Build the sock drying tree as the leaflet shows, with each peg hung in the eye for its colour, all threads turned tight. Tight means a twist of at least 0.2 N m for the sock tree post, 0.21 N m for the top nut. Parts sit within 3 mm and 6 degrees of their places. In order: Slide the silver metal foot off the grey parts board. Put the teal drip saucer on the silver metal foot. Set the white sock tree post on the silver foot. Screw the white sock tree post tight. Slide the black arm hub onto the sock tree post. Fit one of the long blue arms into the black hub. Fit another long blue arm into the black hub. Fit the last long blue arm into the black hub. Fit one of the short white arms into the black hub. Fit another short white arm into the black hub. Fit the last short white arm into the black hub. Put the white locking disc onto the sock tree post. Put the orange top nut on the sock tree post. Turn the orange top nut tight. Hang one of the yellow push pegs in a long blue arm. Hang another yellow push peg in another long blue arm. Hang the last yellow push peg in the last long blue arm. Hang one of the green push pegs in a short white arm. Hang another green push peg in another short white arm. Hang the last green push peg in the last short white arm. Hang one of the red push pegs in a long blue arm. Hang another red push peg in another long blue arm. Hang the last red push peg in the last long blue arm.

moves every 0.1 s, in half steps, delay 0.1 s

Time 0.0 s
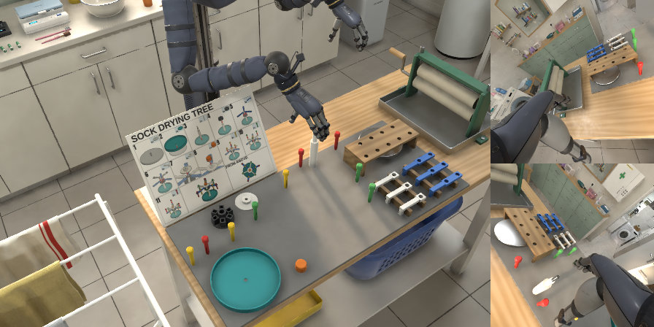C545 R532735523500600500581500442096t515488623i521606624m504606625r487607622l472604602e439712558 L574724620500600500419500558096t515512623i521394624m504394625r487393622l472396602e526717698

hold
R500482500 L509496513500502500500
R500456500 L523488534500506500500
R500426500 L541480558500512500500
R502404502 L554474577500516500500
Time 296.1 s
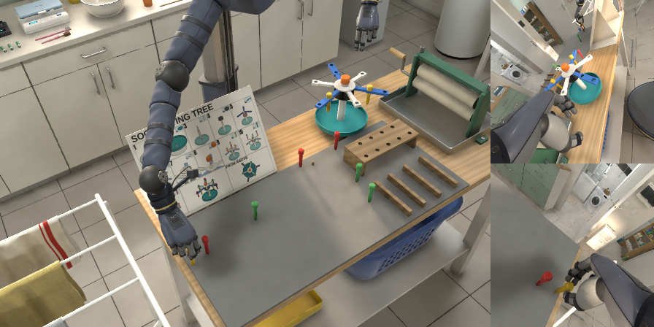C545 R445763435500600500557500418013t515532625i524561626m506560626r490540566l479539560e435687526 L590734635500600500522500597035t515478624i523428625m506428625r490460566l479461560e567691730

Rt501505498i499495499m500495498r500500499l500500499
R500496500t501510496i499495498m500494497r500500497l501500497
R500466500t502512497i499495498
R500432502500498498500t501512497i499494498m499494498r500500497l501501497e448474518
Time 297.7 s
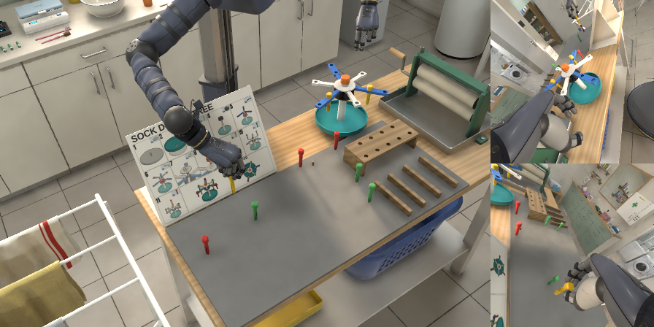C545 R478734481507600499599493491011t515532624i524558626m506558625r490542556l478540552e412683549 L590734635500600500522500597035t515478624i523428625m506428625r490460566l479461560e567691730

R575502605503442492500e508510497
R575498603503442492500e511506485
R575490603503442494500
R575486603502444496500
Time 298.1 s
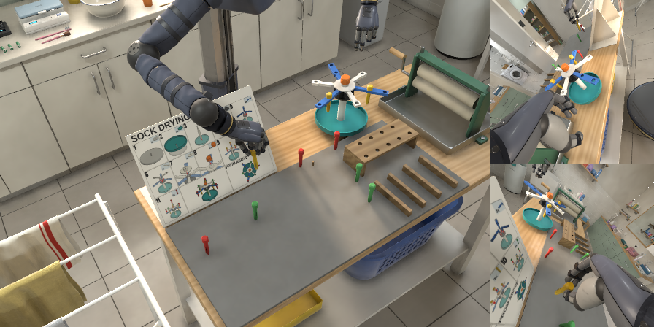C545 R494734504512599504594488532011t515532624i524558626m506558625r490542556l478541551e414683547 L590734635500600500522500597035t515478624i523428625m506428625r490460566l479461560e567691730

R577482603502444496500
R577478603500442498500
R578474601500442500500
R576474599500444500500e565482417
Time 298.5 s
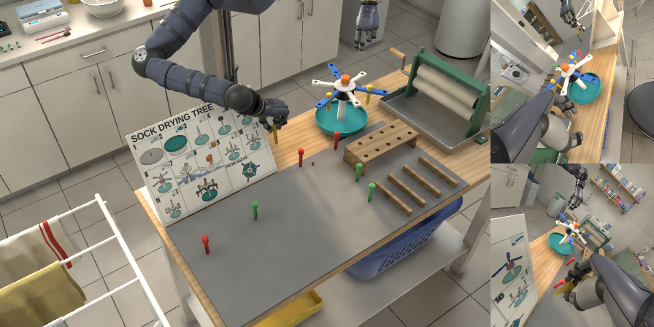C545 R510730526509599509572487568011t515532624i524558626m506558625r490542556l478541551e422682535 L590734635500600500522500597035t515478624i523428625m506428625r490460566l479461560e567691730

R570476592498450502500
R565478586496454502500
R561478582496456500500e595514446
R559480579496456500500e607546473
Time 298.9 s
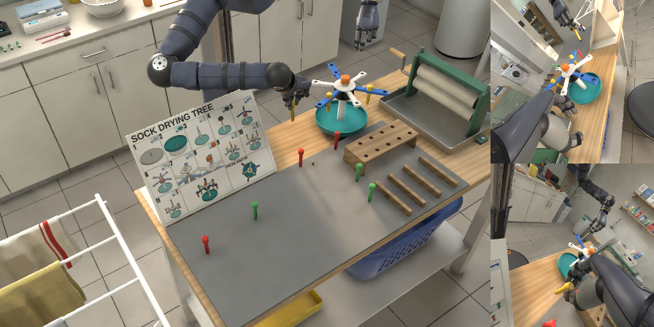C545 R524725546504600509543490590011t515532624i524558626m506558625r490542556l478541551e439681519 L590734635500600500522500597035t515478624i523428625m506428625r490460566l479461560e567691730

R559482579496456500500e619564492
R567484588494452499500e642570508
R574486599494446499500e663568524
R577486605494444499500e673554539
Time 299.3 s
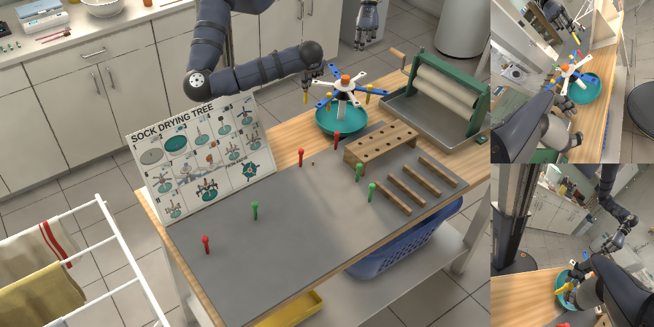C545 R537722564500600506510494599011t515532624i524558626m506558625r490542556l478541551e469695520 L590734635500600500522500597035t515478624i523428625m506428625r490460566l479461560e567691730

R577488607494444499500e671530545
R575488607494444497500e665498540
R571488604496444498500e659472540
R566488598498448498500e645460547
